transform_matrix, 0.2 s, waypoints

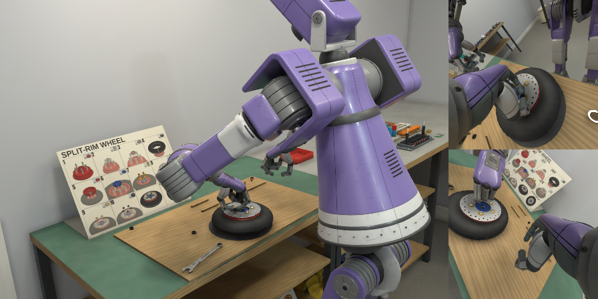R 356 -176 122, 0 0 -100, 87 50 0, 12, tips 18 27 106, 17 66 108, 6 43 74, -10 40 66. L 357 35 68, 0 0 -100, 51 86 0, 2, tips 17 -34 106, 20 -58 108, 7 -45 64, -10 -43 56. Base. Camera -591 967 709, 69 -65 -31, -70 -71 -5
right matrix: -0.496 0.868 0.000 0.356 0.868 0.496 -0.005 -0.176 -0.004 -0.002 -1.000 0.122; gripper: 0.012; thumb: 0.018 0.027 0.106; index: 0.017 0.066 0.108; middle: 0.006 0.043 0.074; ring: -0.010 0.040 0.066
left matrix: -0.863 0.505 0.000 0.357 0.505 0.863 -0.001 0.035 0.000 -0.001 -1.000 0.068; gripper: 0.002; thumb: 0.017 -0.034 0.106; index: 0.020 -0.058 0.108; middle: 0.007 -0.045 0.064; ring: -0.010 -0.043 0.056
base: 0.000 0.000 0.000

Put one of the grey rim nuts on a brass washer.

right matrix: -0.496 0.868 0.000 0.356 0.868 0.496 -0.004 -0.176 -0.004 -0.002 -1.000 0.122; index: 0.018 0.067 0.108; ring: -0.010 0.040 0.065
left matrix: -0.576 0.817 0.000 0.356 0.817 0.576 -0.001 0.035 0.000 -0.001 -1.000 0.067; gripper: 0.000; thumb: 0.018 -0.041 0.103; index: 0.020 -0.050 0.104; ring: -0.010 -0.042 0.057
